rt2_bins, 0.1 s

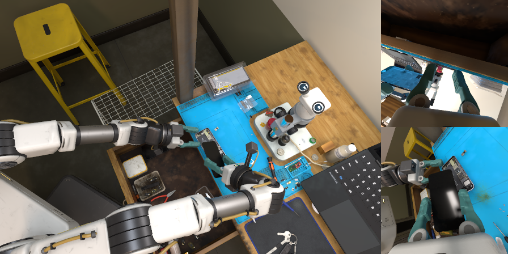R 502 -427 68, 23 74 -63, 63 -61 -48, 53. L 548 -325 20, 50 -74 -45, 81 58 -6, 32. Camera 311 -432 799, 31 16 -94, 50 -87 1

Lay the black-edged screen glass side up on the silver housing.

0 133 128 124 116 113 138 96 128 128 128 128 128 128 142
